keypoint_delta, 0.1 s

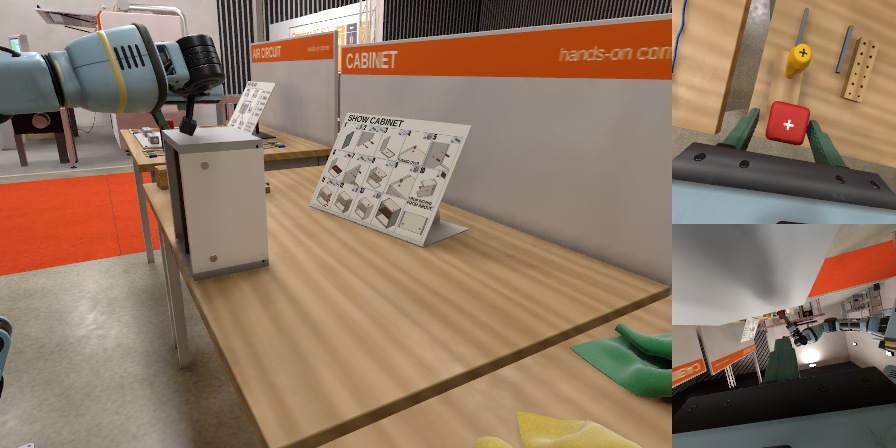R -313 64 916, -44 36 82, -88 -1 -47, 0. L -569 182 1462, 32 93 17, 52 -2 -86, 66. Base. Camera 1139, 0 33 94, 100 -1 0

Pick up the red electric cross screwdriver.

R500500500 L510528504500500500500500500 B500500500
